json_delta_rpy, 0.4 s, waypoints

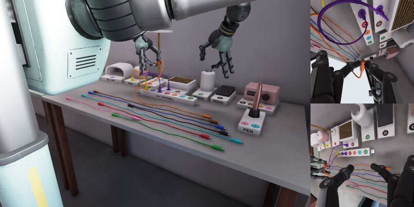R 585 -257 1015, 31 46 -83, 0 -88 -48, 40, tips 0 -30 145, 23 103 129, 0 28 147, -23 101 131. L 576 4 985, 0 -68 -73, 88 -34 32, 7, tips 0 14 145, 23 -89 140, 0 -10 146, -23 -80 144. Base. Camera -255 -529 1180, 77 50 -39, 54 -84 -1

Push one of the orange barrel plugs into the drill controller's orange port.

{"right": {"position": {"x": 0.0, "y": -0.3, "z": -0.1}, "thumb": {"thumb_x": 0.0, "thumb_y": -0.3, "thumb_z": 0.6}, "index": {"index_x": 0.0, "index_y": -0.5, "index_z": 0.1}, "middle": {"middle_x": 0.0, "middle_y": 0.3, "middle_z": 0.3}, "ring": {"ring_x": 0.0, "ring_y": 2.2, "ring_z": -2.1}}, "left": {"position": {"x": 16.3, "y": -143.3, "z": -3.7}, "rotation": {"roll": -12.1, "pitch": -6.7, "yaw": -3.7}, "grip": 0.00, "thumb": {"thumb_x": 0.0, "thumb_y": -8.5, "thumb_z": -3.2}, "index": {"index_x": 0.0, "index_y": -0.3, "index_z": 0.0}, "middle": {"middle_x": 0.0, "middle_y": 12.4, "middle_z": -5.1}, "ring": {"ring_x": 0.0, "ring_y": 0.3, "ring_z": 0.2}}, "base": {"forward": 0.1, "left": -0.1, "turn_left": 0.0}}
